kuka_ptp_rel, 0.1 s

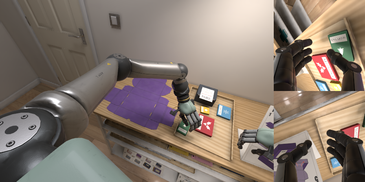R joints 104 31 -126 86 -50 18 60, 609 -182 934, 5 20 -98, 3 98 20, 34, tips 0 -27 145, 23 25 147, 0 25 147, -23 25 147. L joints 79 26 -97 66 -60 27 18, 587 62 888, -17 -53 -83, 38 74 -56, 34, tips 0 27 145, 23 -25 146, 0 -25 146, -23 -25 146. Torso joints 787. Base. Head 38 45. Camera 121 50 1517, 55 44 -71, 62 -78 0

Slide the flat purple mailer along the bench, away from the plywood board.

R: GRIP(33.9)
L: PTP_REL {A1 2.37, A2 -2.82, A3 -3.16, A4 -1.81, A5 0.46, A6 -0.06, A7 4.56}
